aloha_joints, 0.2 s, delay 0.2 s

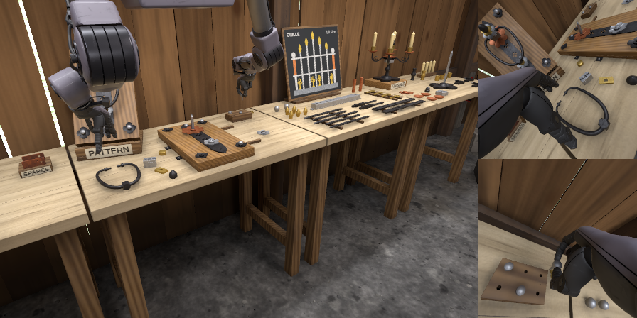R joints 10 27 68 22 -41 7, 527 -518 931, 6 -1 -100, 97 -25 6, 5, tips 15 31 108, 22 58 110, 5 45 63, -12 43 55, -28 40 51. L joints -55 1 137 22 -51 -37, 162 218 974, 0 0 -100, -88 48 0, 96, tips 15 12 123, 26 -105 124, 5 -106 125, -16 -106 122, -40 -102 103. Torso joints 663. Base. Camera -815 324 1323, 77 -47 -43, -53 -85 -3
[-0.958, 0.012, 2.393, 0.382, -0.884, -0.648, 1.00, 0.015, 0.012, 0.123, 0.026, -0.105, 0.124, 0.005, -0.106, 0.125, -0.016, -0.106, 0.122, -0.040, -0.102, 0.103, 0.181, 0.467, 1.193, 0.391, -0.715, 0.126, 0.05, 0.015, 0.031, 0.108, 0.022, 0.058, 0.110, 0.005, 0.045, 0.063, -0.012, 0.043, 0.055, -0.028, 0.040, 0.051, 0.663, 0.000, 0.000, 0.000]

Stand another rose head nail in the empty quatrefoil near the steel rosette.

[-0.961, 0.018, 2.394, 0.383, -0.880, -0.645, 1.00, 0.015, 0.012, 0.123, 0.026, -0.105, 0.124, 0.005, -0.106, 0.125, -0.016, -0.106, 0.122, -0.040, -0.102, 0.103, 0.174, 0.467, 1.199, 0.388, -0.714, 0.130, 0.00, 0.018, 0.045, 0.102, 0.021, 0.045, 0.102, 0.005, 0.045, 0.063, -0.012, 0.042, 0.056, -0.028, 0.040, 0.051, 0.663, -0.045, 0.050, 0.000]
